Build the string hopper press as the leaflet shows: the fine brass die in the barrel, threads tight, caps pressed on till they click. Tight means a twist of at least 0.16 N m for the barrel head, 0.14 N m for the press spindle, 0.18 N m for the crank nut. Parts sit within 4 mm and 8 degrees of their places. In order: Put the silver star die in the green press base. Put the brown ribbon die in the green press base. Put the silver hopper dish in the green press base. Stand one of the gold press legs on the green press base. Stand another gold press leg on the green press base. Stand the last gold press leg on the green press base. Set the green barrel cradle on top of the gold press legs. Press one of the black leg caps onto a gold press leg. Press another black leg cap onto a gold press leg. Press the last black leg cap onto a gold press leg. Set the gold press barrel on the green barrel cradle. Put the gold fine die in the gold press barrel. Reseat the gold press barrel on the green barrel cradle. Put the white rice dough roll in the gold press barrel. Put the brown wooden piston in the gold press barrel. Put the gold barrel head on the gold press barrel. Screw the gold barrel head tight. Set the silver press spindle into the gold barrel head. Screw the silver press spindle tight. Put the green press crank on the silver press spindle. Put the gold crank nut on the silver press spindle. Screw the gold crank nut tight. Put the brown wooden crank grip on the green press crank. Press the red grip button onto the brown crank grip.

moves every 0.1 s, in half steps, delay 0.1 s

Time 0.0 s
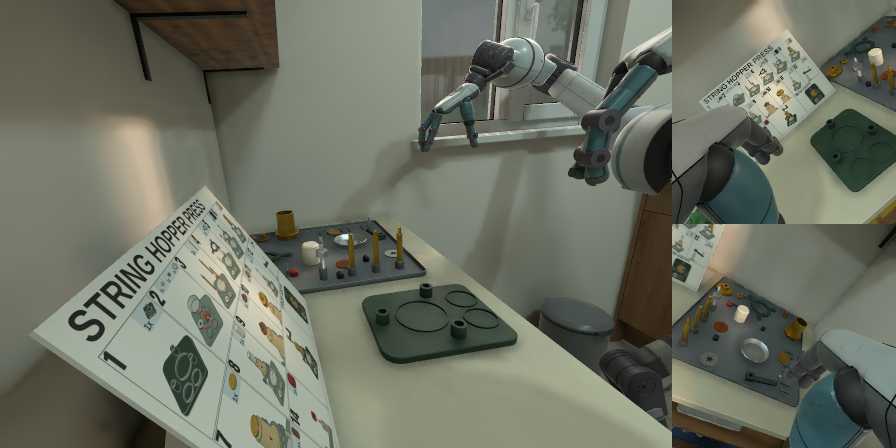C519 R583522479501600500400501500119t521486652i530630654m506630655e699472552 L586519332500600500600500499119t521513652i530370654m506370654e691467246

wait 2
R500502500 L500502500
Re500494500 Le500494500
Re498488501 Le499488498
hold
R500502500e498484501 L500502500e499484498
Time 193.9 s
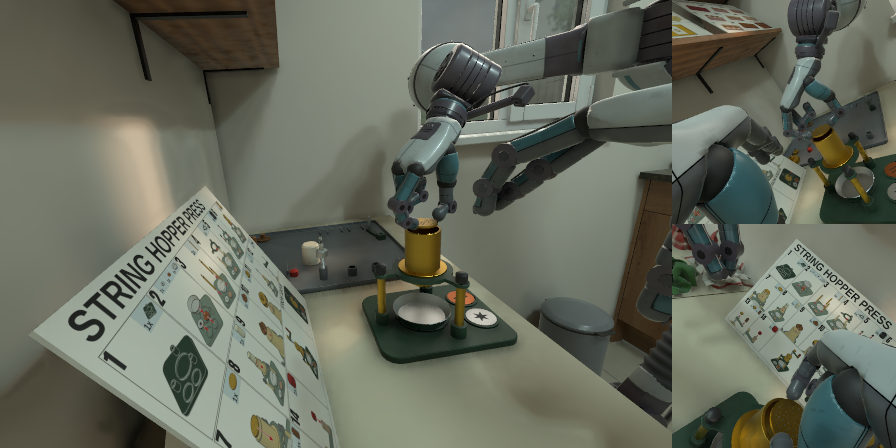C519 R533545364501600501417501445025t524527634i525588635m508556579e575476492 L549532311473590535554544428119t521514652i530370654m506370654e644442197

R502506499
hold
hold
hold
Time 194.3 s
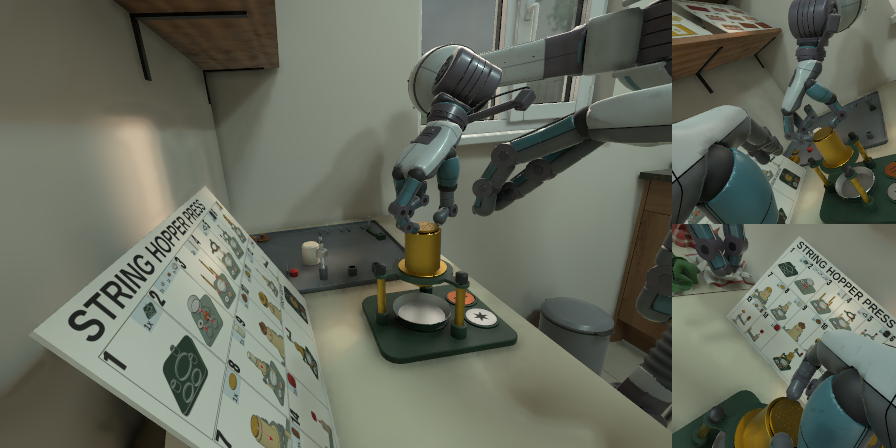C519 R534546363501600501416501445025t524527634i525588635m508556579e575476491 L549531311473590535554544428119t521514652i530370654m506370654e644442197

Rt501506498i501494499
Rt499500500i500499500
Rt500499500i500501500
hold
Rt500498500i500502500
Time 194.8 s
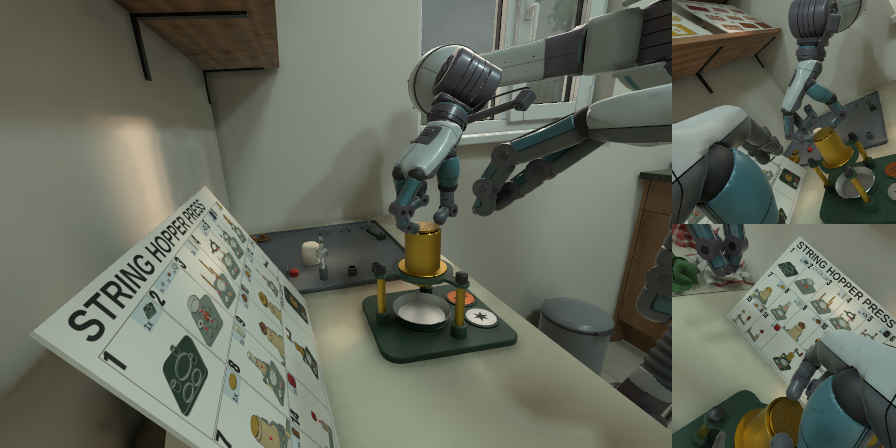C519 R533546363501600501416501445025t524526634i525589636m508556579e575476492 L549532311473590535554544428119t521514652i530370654m506370654e644442197

Rt500497500i499504500m500499506
Rm500500507
Rm500500507
Rt500500499m500500507
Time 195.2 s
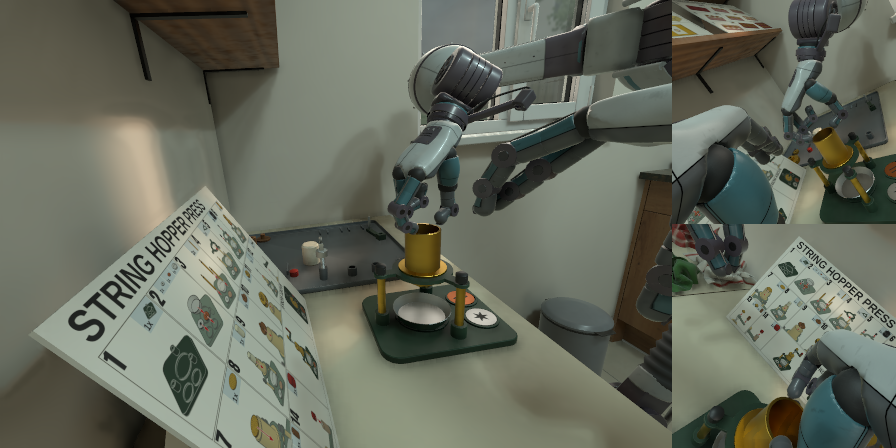C519 R533546363501600501416501445030t524523634i524593636m508555585e575476492 L549532311473590535554544428119t521514652i530370654m506370654e644442197

Rm500499506
Rm500499505
R500498500m500500503
hold
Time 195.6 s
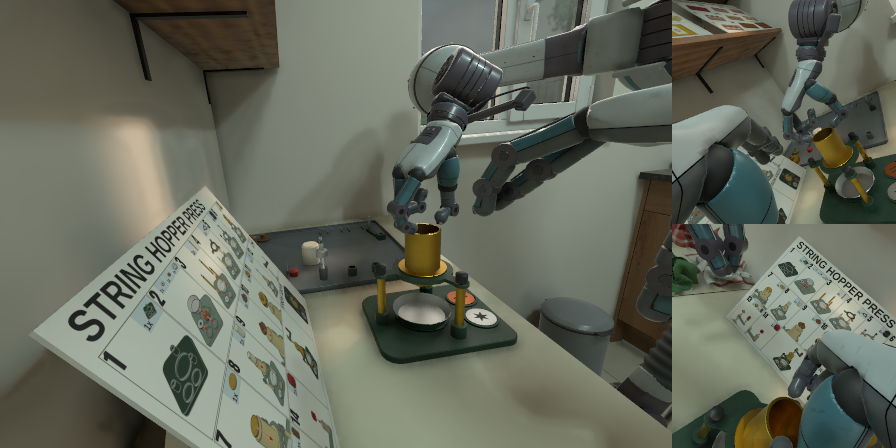C519 R533546363501600501416501445029t524524633i524593636m508554592e575476492 L549532311473590535554544428119t521514652i530370654m506370654e644442197

hold
R500494500
R500484500
R495470504
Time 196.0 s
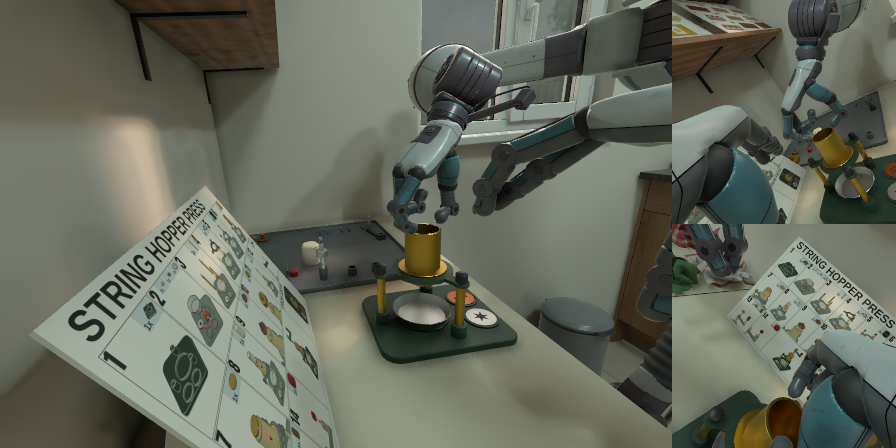C519 R533545363501600501416501445030t524524633i524593636m508555593e575476492 L549532311473590535554544428119t521514652i530370654m506370654e644442197

R488458511
R473452521e511466512
R461452531
R452456537
